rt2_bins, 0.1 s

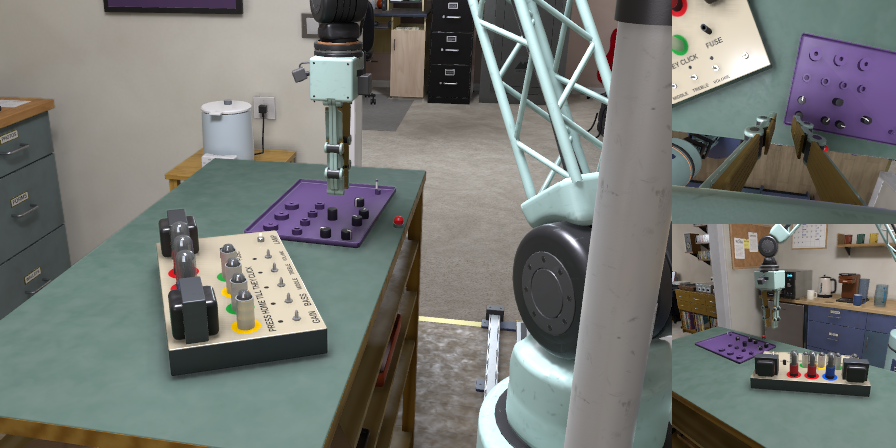R 615 -435 145, 0 2 -100, 31 -95 -2, 32. Base. Camera -98 750 595, 48 -80 -37, -86 -52 -1

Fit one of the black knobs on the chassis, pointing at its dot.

0 132 110 123 128 128 128 209 128 128 128
